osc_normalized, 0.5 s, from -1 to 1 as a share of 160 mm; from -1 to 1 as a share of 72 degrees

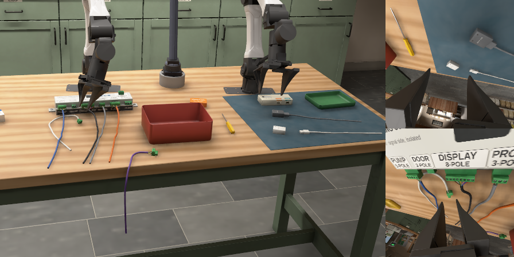R 344 -315 56, 42 -26 -87, -18 91 -36, 25. L 327 304 107, 51 -6 -86, -3 100 -9, 75. Camera 1971 -198 762, -89 13 -43, 12 99 6

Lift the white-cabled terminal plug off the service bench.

[0.018, -0.002, -0.043, -0.013, -0.002, -0.003, 0.32, 0.000, 0.001, 0.000, 0.000, 0.000, 0.000, -1.00]
